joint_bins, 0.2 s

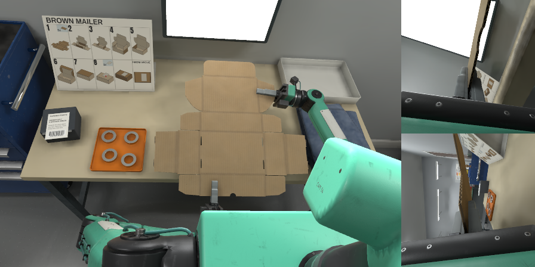R joints 40 21 -29 60 125 -70 -15, 721 -108 975, 14 99 3, 26 0 -97, 3. L joints 22 27 -100 99 -95 -100 17, 387 68 868, 90 -2 43, 43 0 -90, 3. Torso joints 701. Base. Camera 36 192 1733, 54 -8 -84, -2 -100 8

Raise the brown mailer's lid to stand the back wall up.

128 127 129 127 127 127 121 1 128 129 129 132 133 131 126 0 128 128 128 128
